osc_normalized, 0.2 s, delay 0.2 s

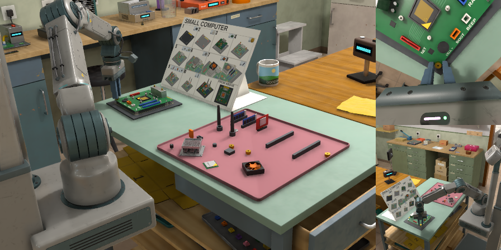R 383 518 44, 0 0 -100, -74 -67 0, 18. Base. Camera -265 -983 626, 49 77 -41, 83 -56 -6

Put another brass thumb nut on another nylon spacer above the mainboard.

[0.047, -0.252, 0.054, 0.003, -0.003, 0.145, 0.55, 0.000, 0.000, 0.000]
